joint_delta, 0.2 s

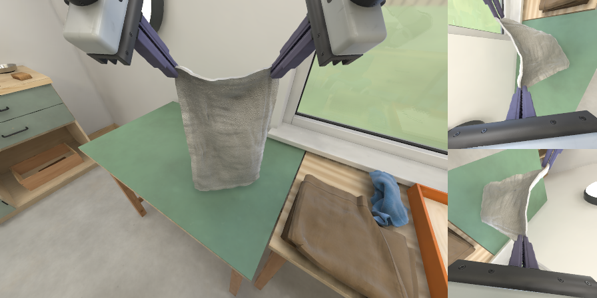R joints 105 36 -59 110 -104 100 -34, 510 -111 436, 68 18 -71, 69 17 71, 3. L joints 117 40 -74 110 -97 89 -32, 510 109 437, 68 -18 -71, -69 17 -71, 3. Torso joints 294. Base. Head 0 41. Camera 154 0 531, 75 0 -66, 0 -100 0

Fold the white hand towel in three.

R487494491458478474472497 L483489491460479480481497 B500500500
